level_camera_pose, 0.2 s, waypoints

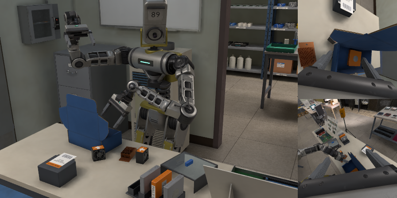R -335 260 1613, 38 56 -74, -89 -1 -46, 110. L -204 621 1497, -60 79 -12, -67 -41 61, 89. Base. Camera 791, 0 32 95, 100 1 0
R416565653538556426411499454110 L449655624440579488433459561089 B500500500

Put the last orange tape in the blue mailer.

L458653615443581486433464565080
